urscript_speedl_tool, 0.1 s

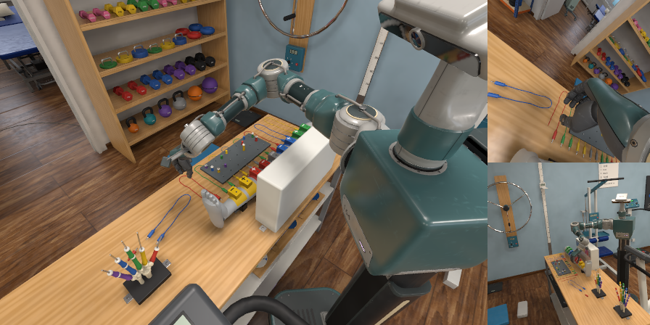R -204 602 595, 6 100 3, -75 3 66, 22, tips 15 28 124, 21 65 125, 4 66 125, -13 65 122, -28 68 109. Base. Camera 1577, 0 68 73, 100 1 0

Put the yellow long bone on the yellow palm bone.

speedl(in_tool([-0.213, 0.062, 0.068, -0.02, 0.03, 0.32]), a=5)
rq_move(195)
set_thumb([0.000, 0.000, 0.000])
set_index([0.000, 0.000, 0.000])
set_middle([0.000, 0.000, 0.000])
set_ring([0.000, 0.000, 0.000])
set_little([0.000, 0.000, 0.000])
set_base([0.000, 0.000, 0.00])
